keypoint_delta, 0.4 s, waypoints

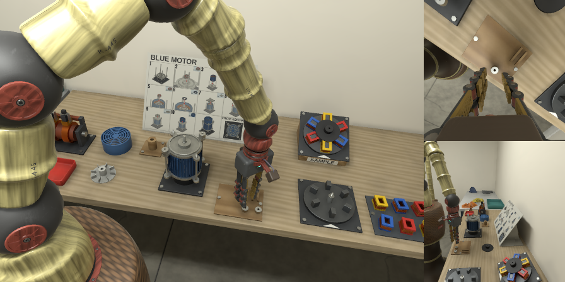R 135 732 589, 0 100 0, 86 0 51, 32. Base. Camera 1614, 3 66 75, 100 -4 0

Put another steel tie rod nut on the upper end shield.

R500548502497500498504500503 B500500500
